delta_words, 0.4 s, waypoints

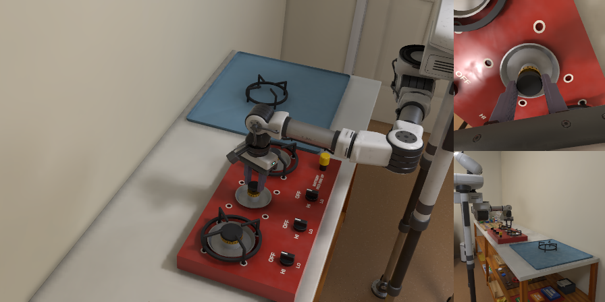R 115 1044 1171, 0 100 0, -75 0 66, 37. Base. Camera 1164, 2 62 78, 100 -4 0

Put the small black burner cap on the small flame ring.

R down 4 tipaway 0 close 4 B500500500
